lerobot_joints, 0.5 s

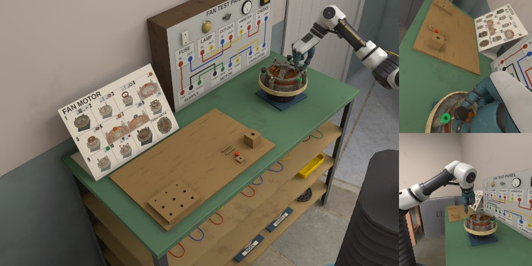R joints 43 53 73 80 -99 -53, 501 -498 190, 3 4 -100, 64 76 5, 9, tips 15 30 124, 15 63 126, 7 45 63, -10 43 56, -22 42 51. Torso joints 344. Base. Camera 212 905 1098, 36 -65 -67, -89 -45 -4
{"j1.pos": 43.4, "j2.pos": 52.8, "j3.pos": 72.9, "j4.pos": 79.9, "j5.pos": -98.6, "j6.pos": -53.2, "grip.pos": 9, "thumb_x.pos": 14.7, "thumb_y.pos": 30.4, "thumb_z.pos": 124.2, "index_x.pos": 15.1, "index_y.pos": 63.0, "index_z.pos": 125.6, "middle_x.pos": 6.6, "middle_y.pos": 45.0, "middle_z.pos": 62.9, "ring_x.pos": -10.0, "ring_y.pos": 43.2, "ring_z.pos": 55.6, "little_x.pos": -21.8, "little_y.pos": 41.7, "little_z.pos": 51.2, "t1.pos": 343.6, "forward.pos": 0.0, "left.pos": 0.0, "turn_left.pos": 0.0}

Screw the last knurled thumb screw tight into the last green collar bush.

{"j1.pos": 42.1, "j2.pos": 53.0, "j3.pos": 74.0, "j4.pos": 80.5, "j5.pos": -97.7, "j6.pos": -52.8, "grip.pos": 0, "thumb_x.pos": 15.9, "thumb_y.pos": 44.8, "thumb_z.pos": 120.1, "index_x.pos": 17.2, "index_y.pos": 48.8, "index_z.pos": 121.3, "middle_x.pos": 6.5, "middle_y.pos": 45.1, "middle_z.pos": 62.8, "ring_x.pos": -10.3, "ring_y.pos": 42.7, "ring_z.pos": 55.7, "little_x.pos": -21.4, "little_y.pos": 41.7, "little_z.pos": 51.2, "t1.pos": 343.6, "forward.pos": -0.2, "left.pos": -0.2, "turn_left.pos": 0.0}
